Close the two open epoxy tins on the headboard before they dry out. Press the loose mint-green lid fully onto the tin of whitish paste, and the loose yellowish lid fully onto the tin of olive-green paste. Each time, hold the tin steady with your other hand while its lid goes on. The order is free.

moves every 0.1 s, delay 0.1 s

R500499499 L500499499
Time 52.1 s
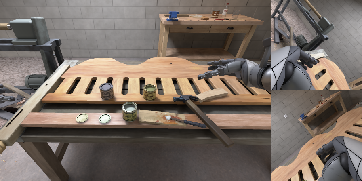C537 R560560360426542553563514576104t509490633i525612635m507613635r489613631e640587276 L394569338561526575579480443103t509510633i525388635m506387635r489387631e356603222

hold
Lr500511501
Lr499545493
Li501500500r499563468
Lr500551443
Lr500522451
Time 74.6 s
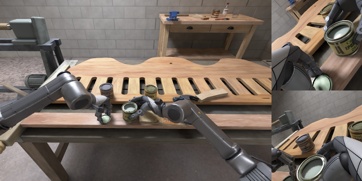C537 R492622372414550494493500600064t512511634i525590635m506592635r489590632e597623292 L461628368500600500468500405039t514478634i526425636m507421635r489457569e377589301

Rt502531495 Lt503470491r500500497
Rt502531495 L501499499t503470491r500500497
Rt502531495 Lt503470491r500499497
Rt502531495 L500498499t503470491r500499497
Rt501531495 L500497499t503470491r500499497
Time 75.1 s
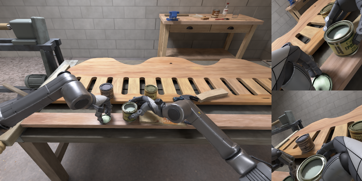C537 R492622372414550494493500600064t512511634i525590635m506592635r489590632e597623292 L461628368500600500468500405038t514477634i526425636m506420635r489456564e377589302

Rt501531495 L501494499t503470491
Rt501531495 L501484499t503470491r500499498
Rt501531495 L501472499t503470491
Rt501531495 L503461500t503470491r500499499
Rt501531495 L508455500500501500500t503470491r500499499e508481515
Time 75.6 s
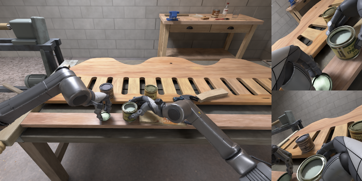C537 R492622372414550494493500600064t512511634i525590635m506592635r489590632e598623292 L461622368500600500468500405038t514477634i526424636m506420635r489455561e377586303

Rt501531495 L521457502t503470491
Rt501531495 L535465504500502501500t503470491
Rt501531495 L547479505t503470491
Rt501531495 L551492505500501500500t503470491
Rt501531495 L546503505t503470491e538507521
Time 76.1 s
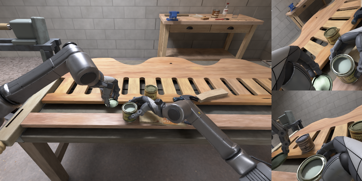C537 R492622372414550494493500600064t512511634i525590635m506592635r489589632e597623292 L477603370499600499465499406038t514477634i526424636m506420635r489454560e392577318

Rt501531495 L537509504t503470491e533510515
Rt501531495 L523513502t503470491
Rt501531495 L510515500t503470491
Rt501531495 L502511499t503470491
Rt501531495 Lt503470491
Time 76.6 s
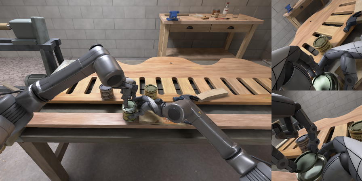C537 R492622372414550494493500600064t512511634i525590635m506592635r489590632e597623292 L491609372500600499465499406038t514477634i526424636m506420635r489454560e402580322

Rt501531495 Lt503470491
Rt501531495 Lt503470491
Rt501531495 L500499499t503470491
Rt501531495 L501502500502500499500t503470491
Rt501531495 L501505501502500498500t503470491
Rt501531495 L500506500t503470491
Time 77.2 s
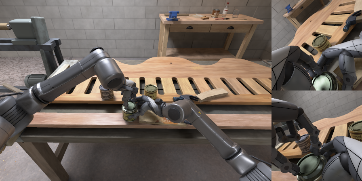C537 R492622372414550494493500600064t512511634i525590635m506592635r489590632e597623292 L491610372500600501465501406038t514477634i526424636m506420635r489454560e401581322

Rt500531495 L500505500t503470491
Rt500531495 L500504499t503470491
Rt500531495m500491499 L500503499t503470491
Rt500531495 L500501499t503470491
Rt500530495 Lt503471491
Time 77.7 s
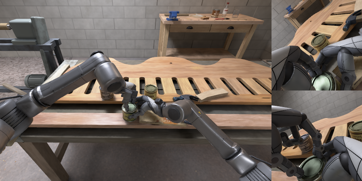C537 R492622372414550494493500600064t512511634i525591635m507592635r489590632e597623292 L491613372502600501465502406038t514477634i526424636m506420635r489454560e401583321

Rt500530495 Lt503471491
Rt500530495 Lt503471491
Rt500530495 Lt503471492
Rt500530495r500496499 Lt502478495i499510497m500508498r500501503
Rt500530495 Lt500493499i500501499m500502500r500501506
Rt500530495 Lt499503499i500494499m500498500r500500508
Rt500530495 Lt499504500i500493500m500497500r500501506
Rt500530495 Lt499505500r500501505
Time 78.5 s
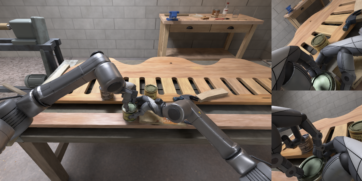C537 R492622372414550494493500600064t512511634i525591635m507592635r489589631e597623292 L491613372502600501465502406041t514478634i526421635m506419635r489455567e401583321

Rt500530495 Lt499505500r500502503
Rt500530495
Rt500530495 L500499499
Rt500530495 L500495499
Rt500530495 L500491499t500499501i500502500m500501500
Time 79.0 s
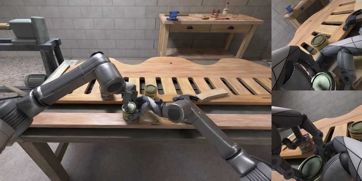C537 R492622372414550494493500600064t512511634i525591635m507592635r489589631e597623292 L491612372502600501465502406049t513483634i526417636m506417635r489457571e401582321

Rt500531495 L500491498t501494501i500506500m500505500
Rt500530495 L500495497t502491500i500509500m500508500
Rt500530495 Lt502489500i500506500m500510500
Rt500530495 Lt501495500i500506500m500505500
Rt500530495 L500501499t501497500m500504500
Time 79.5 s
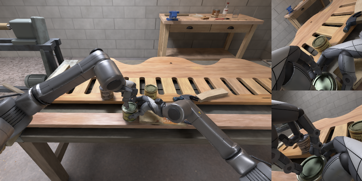C537 R492622372414550494493500600064t512511634i525591635m507592635r489589631e597623292 L491610372502600501465502406030t515472634i526426636m506427635r489457571e401581321

Rt500530495 L500502499t500496499i499503499m500502499
Rt499530495 L500503499t501484496i499508498m500508498r500500498
Rt499530495 L500504499t500499500i500501500m500501500r500500501
Rt499530494 L500506499t500495499i500503500m500503500r500500499
Rt499530494 L500507499t499507502i500496501m500497501r500500501
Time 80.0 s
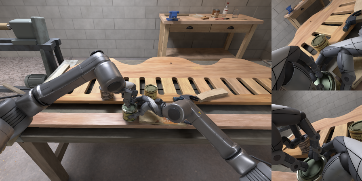C537 R492622372414550494493500600064t512511634i525591635m507592635r489589631e597623292 L491612372502600501465502406016t516465633i525432635m506432634r489457571e401582321

Rt499530495 L499509499e501509497
Rt499530495 L499513499t499506502
Rt499530495 L499516499t499507502i501496501m501497501
Rt499530495 L499518500t498508502
Rt499530495m500490498 L499519500t498510502i501496501
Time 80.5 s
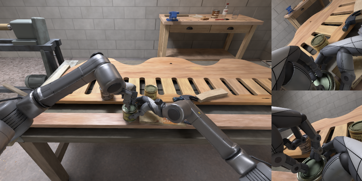C537 R492622373414550494493500600064t512511634i525591635m507593636r489590631e597623293 L492613373502600501465502406017t516464633i525431635m507430634r489457571e401584322

Rt499530495i499481498 Lt498511502m500498501
Rt499530495 Lt498511503m500497502
Rt499530495 Lt498512503i501495501
Rt499523497i499486499m500492499r500497500 L499516499t497516503i501491501m500493502
Rt499508500i500495500m500497500r500499500 L498501499t496521503i501487501m500488502
Rt500499500i500501500m500501500r500501500 L496483497502500500500t495527502i501482501m500483502
L489467490506500498500t495530500i500486500m500481500e487489497
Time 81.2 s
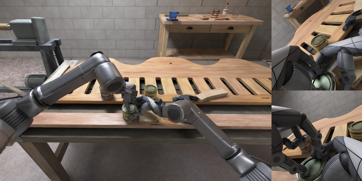C537 R492622372414550494493500600067t512509634i525591635m507593635r489590631e597623292 L491611372502600501465502406047t513483635i526418636m507419636r489457571e400581321

R501497498t500501500i500502500m500502500r500502500 L481458483511500496500t499509498m500491499e474489490
R507492498t500501500r500502500 L474465479515500495500t500498499e464495481
R515487500t500498500i500503500m500503500r500503500 L472474479517500494500t501493500i499500500m500501500
R523481501t499493500i500506500m500506500r500506500 L472482479517500493500t501495500i500501500
R529475501t499491500i499510500m500509500r500509500 L472486478517500493500
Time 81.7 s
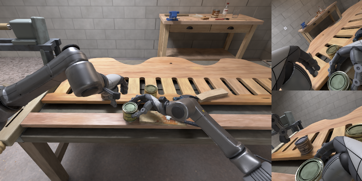C537 R496619372414550494493500600072t512508634i525595635m507596635r489593631e600622292 L480595364510596525466527410062t512489634i525411635m507411635r489457571e387579314

R531468501t499492500i500508500m500508500r500509500 L471487477517500494500
R531463501t499496500i500503500m500504500 L471486477516500494500
R528463501i500499500m499500500e516482504 L474488480513500495500
R524466501m500498500 L480491485510500497500
R518472501m500498500 L489495492
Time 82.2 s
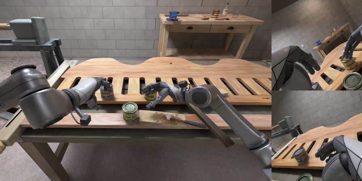C537 R512601373414550494493500600089t510499634i525603635m506604635r489603631e611612293 L466588355520584550471554421059t512487634i526411635m507411636r489457571e366580294

R513478501 L497499497501500499500
R508488500
L500499499500500500500
hold
L500499499
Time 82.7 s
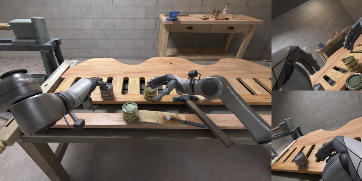C537 R517594374414550494493500600088t510499634i525603635m507603635r489603631e615607294 L464587353521582553471557423059t512487634i526411635m507411636r489457571e362579289

hold
hold
L500500499
R500500499
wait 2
L501500499
hold
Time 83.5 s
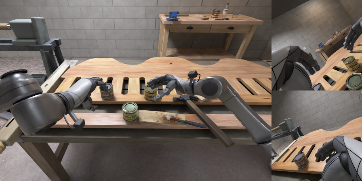C537 R517594374414550494493500600088t510499634i525603635m507603635r489603631e615607294 L464588354521582552471557423059t512487634i526411635m507411636r489457571e362579289

hold
hold
hold
hold
L500499499
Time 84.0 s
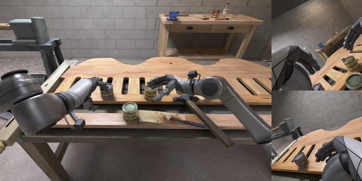C537 R517594374414550494493500600088t510499634i525603635m507603635r489603631e615607294 L465588354521583552471556423059t512487634i526411635m507411636r489457571e363580289

hold
hold
hold
hold
hold
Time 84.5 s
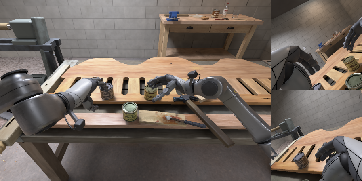C537 R517594374414550494493500600088t510499634i525603635m507603635r489603631e615607294 L464588354521582552471557423059t512487634i526411635m507411636r489457571e363580289

done
